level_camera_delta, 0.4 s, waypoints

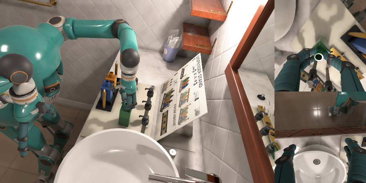R -240 534 360, 0 100 0, 18 0 98, 126, tips 0 -75 146, 12 74 147, -12 74 147. L 32 638 599, 3 100 -6, -50 7 86, 11, tips 0 14 143, 12 -14 145, -12 -15 146. Base. Camera 773, 8 68 73, 99 -12 0

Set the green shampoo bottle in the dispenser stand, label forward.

L499476509500482500489t500474485i500521491m500523489 B500500500
